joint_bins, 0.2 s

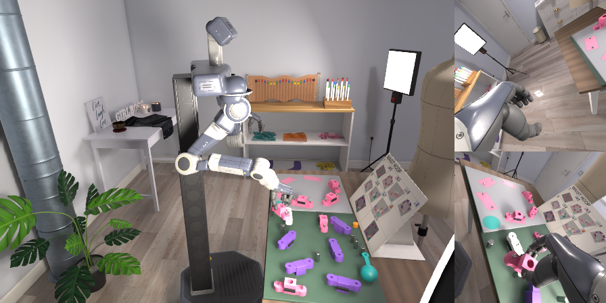R joints 0 -39 33 122 50 -65 -56, 248 -277 131, -1 0 -100, 93 36 -1, 26, tips 15 27 124, 23 68 125, 6 68 125, -10 43 56, -22 42 51. L joints 33 13 39 109 26 -103 -59, 302 471 212, 0 0 -100, -100 -8 0, 49, tips 15 -15 124, 21 -79 125, 4 -79 125, -12 -79 122, -28 -81 109. Torso joints 693. Base. Camera -83 -1365 849, 10 92 -38, 99 -12 -4

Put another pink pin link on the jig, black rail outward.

105 145 106 128 109 118 130 30 128 128 128 128 128 128 128 128 128 128 128 128 128 128 128 128 128 128 128 128 128 128 130 128 128 128 128 128 128 128 128 128 128 128 128 128 128 128 128 128 128 128
